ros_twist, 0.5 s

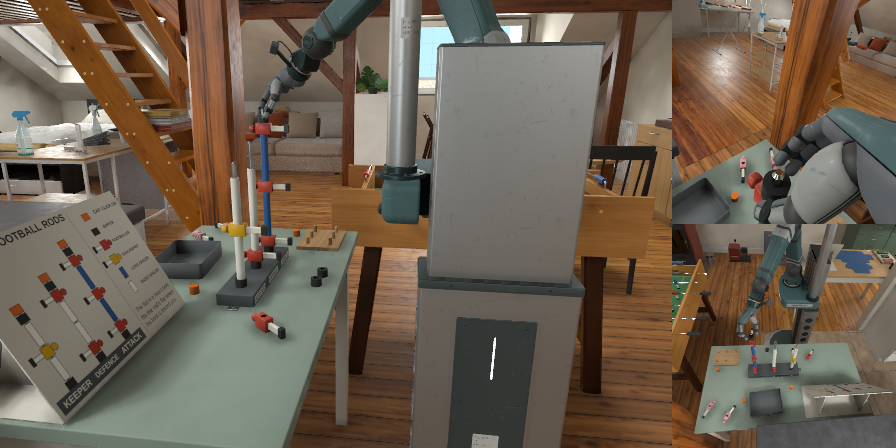R 330 540 411, -22 45 -86, 90 45 0, 39, tips 15 20 125, 21 74 125, 4 74 125. Base. Camera -954 154 504, 95 15 -28, 15 -99 0

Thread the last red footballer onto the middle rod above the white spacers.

twist: {linear: {x: 0.019, y: -0.041, z: 0.011}, angular: {x: -0.02, y: -0.02, z: -0.06}}
gripper: {position: 0.043}
thumb: {thumb_x: 0.000, thumb_y: 0.000, thumb_z: 0.000}
index: {index_x: 0.000, index_y: 0.002, index_z: 0.000}
middle: {middle_x: 0.002, middle_y: 0.001, middle_z: 0.000}
cmd_vel: {linear: {x: 0.000, y: 0.000}, angular: {z: 0.000}}
